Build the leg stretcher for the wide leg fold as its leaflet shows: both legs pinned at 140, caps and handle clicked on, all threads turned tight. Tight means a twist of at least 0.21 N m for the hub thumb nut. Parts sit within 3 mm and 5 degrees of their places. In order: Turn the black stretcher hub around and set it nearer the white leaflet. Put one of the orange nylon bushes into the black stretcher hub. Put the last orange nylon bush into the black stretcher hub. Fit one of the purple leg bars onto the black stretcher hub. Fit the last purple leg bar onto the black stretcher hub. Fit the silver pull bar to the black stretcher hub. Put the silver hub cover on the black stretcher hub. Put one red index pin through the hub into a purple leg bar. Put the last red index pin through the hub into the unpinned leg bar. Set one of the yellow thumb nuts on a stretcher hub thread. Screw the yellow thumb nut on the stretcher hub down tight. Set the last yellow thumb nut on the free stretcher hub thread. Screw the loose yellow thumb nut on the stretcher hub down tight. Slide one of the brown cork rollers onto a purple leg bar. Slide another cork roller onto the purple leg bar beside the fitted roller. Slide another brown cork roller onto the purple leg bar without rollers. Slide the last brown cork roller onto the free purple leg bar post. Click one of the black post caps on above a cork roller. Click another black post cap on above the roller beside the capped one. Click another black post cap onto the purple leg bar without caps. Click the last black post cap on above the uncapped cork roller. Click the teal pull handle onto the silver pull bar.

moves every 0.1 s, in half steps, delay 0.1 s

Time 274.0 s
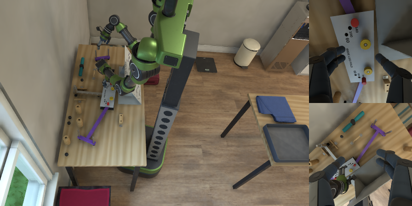C555 R453823597478596516553498585071t500455646i512544647m488543647e538814566 L471888549498600500598502480069t500544646i512457647m488457647e502805486

L373480408501428502500
L372484402501424502500
L379486391501422502500
L388486385501422502500
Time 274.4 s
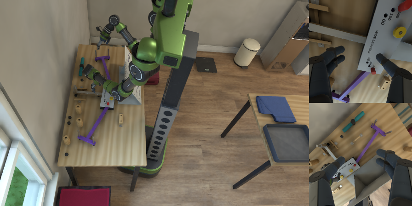C555 R453823597478596516553498585071t500455646i512544647m488543647e538814566 L451885535498600500598502519071t500545646i512456647m488456647e498807477

L401486373499422502500
L413488365499422502500
L427488357498422501500
L440488351498422501500
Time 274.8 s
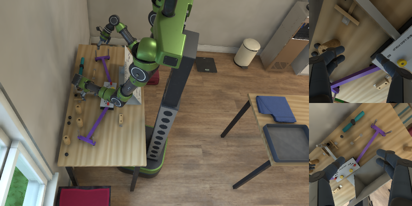C555 R453823597478596516553498585071t500455646i512544647m488543647e538814566 L435883515498600499581502558071t500545646i512456647m488456647e496809468

L453490345498422501500
L461492343499424502500
L470498354499432502500
L475504372499440502500
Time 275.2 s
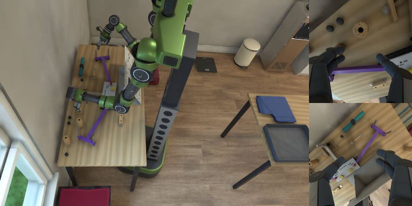C555 R453823597478596516553498585071t500455646i512544647m488543647e538814566 L427882491499600498550502587071t500545646i512456647m488456647e501811458

L481514399498454501500
L487520425498466501500
L492520450498478501500
L496516470498486501500
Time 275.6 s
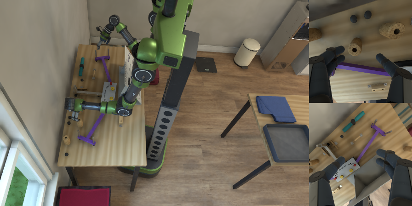C555 R453823597478596516553498585071t500455646i512544647m488543647e538814566 L423884475499600497526503596071t500545646i512456647m488456647e504812454

L497508484
hold
L501500498
hold
